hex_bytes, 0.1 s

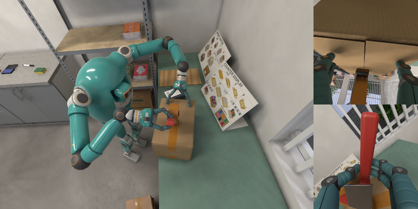R 11 643 417, 97 23 -5, -17 56 -81, 16, tips 0 -18 145, 12 16 147, -12 14 146. L 71 810 657, -18 73 -66, 98 7 -19, 126, tips 0 76 146, 12 -74 147, -12 -74 147. Base. Camera 1015, -7 78 63, 100 9 0

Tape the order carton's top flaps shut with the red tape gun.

79072A81A7F18047DBFE28008008008008008008008008008168007FA8098067F7000800800800800800800800800800800800800
